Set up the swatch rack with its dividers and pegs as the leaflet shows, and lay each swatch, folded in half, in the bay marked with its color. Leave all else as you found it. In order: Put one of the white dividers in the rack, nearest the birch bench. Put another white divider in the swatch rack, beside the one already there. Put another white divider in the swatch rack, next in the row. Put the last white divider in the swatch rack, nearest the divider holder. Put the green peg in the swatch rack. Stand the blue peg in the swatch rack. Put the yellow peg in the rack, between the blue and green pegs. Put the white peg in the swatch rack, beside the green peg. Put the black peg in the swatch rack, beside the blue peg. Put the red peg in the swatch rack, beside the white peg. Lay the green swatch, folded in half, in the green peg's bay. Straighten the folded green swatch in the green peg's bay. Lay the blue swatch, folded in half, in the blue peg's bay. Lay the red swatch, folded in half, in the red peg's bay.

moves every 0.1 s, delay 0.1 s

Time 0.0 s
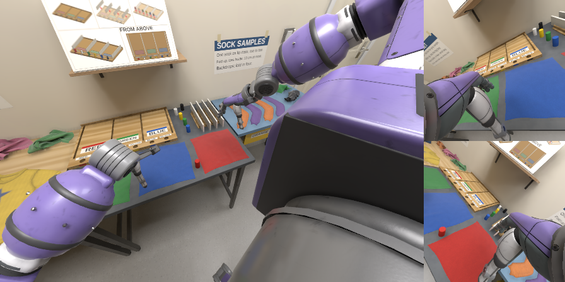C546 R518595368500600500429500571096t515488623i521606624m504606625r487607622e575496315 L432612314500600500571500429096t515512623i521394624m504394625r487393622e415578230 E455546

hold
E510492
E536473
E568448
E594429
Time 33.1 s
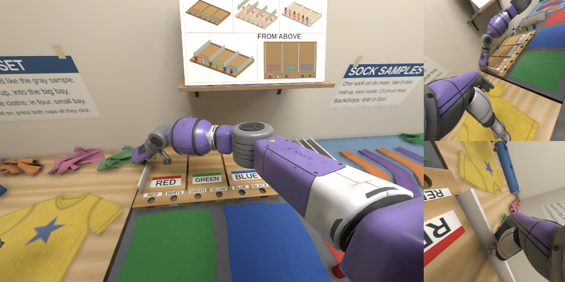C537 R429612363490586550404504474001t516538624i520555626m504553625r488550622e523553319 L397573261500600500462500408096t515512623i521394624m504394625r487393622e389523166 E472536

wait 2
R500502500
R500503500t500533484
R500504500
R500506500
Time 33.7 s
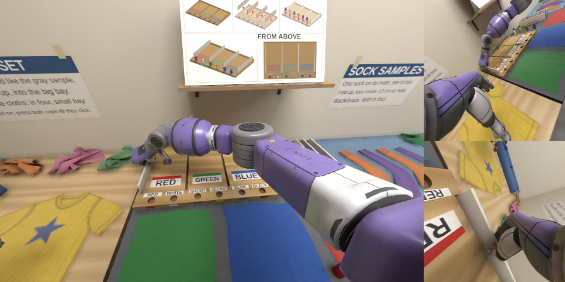C537 R429612363490586550404504474001t515538624i520555626m504553625r488550622e523553319 L397573261500600500462500408096t515512623i521394624m504394625r487393622e389523167 E472536

R501507500
R501508500
R501510500
R501511500
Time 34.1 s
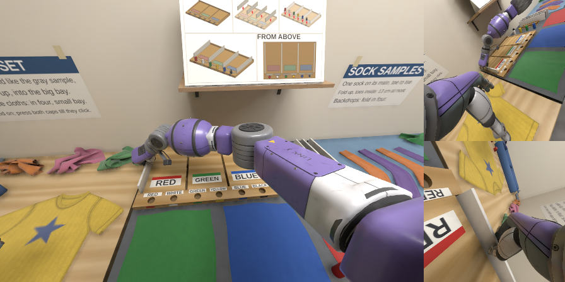C536 R428607364490586551404504473001t515537624i520555626m504553625r488551622e522548321 L396569262500600500462500407096t515512623i521394624m504394625r487393622e389518167 E472536

R501512501
R501514501
R501515501t505534483i500478489
R501516501
R501518501
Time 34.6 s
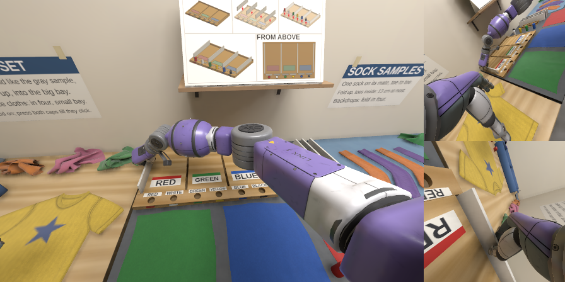C536 R428610361489585551404504473001t514537624i520554626m504553625r488550622e522552319 L398572259500600500463500407096t515512623i521394624m504394625r487393622e392521164 E472536

R501519501
hold
R502519501
hold
R502518501
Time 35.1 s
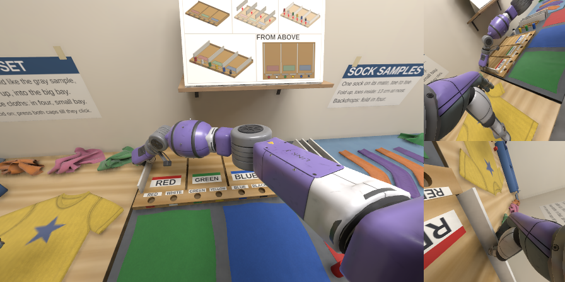C536 R428611362488585551404503473001t514536624i519553625m504552624r488550622e522552319 L398572259500600500463500407096t515512623i521394624m504394625r487393622e391521164 E472536

hold
R502517501
R502515501
R502512501
R502510501
R501508501
R501506501
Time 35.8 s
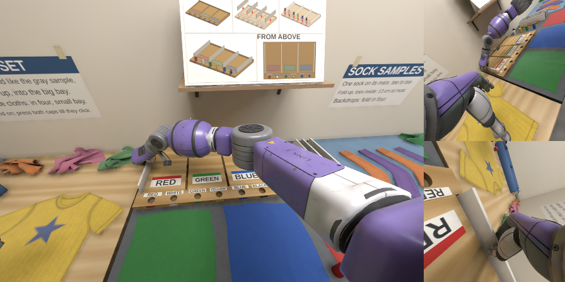C536 R428611361489585551404504473001t515537624i519554625m504552624r488550622e522552319 L398572259500600500463500407096t515512623i521394624m504394625r487393622e392521164 E472536

R501504501
R501501501
R501499501
R501497500
